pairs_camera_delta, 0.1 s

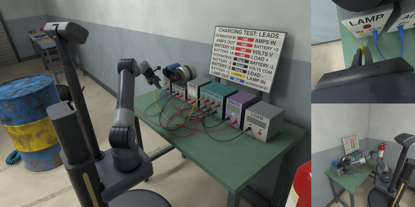R 25 -126 1593, 47 56 68, 65 30 -70, 11. Base. Camera 723, -10 -87 -48

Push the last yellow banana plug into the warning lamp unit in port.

position x=+6 y=+6 z=+8 rotation rx=+0.8 ry=+4.7 rz=+2.2 grip=-11 | base forward=+0 left=+0 turn_left=+0.0
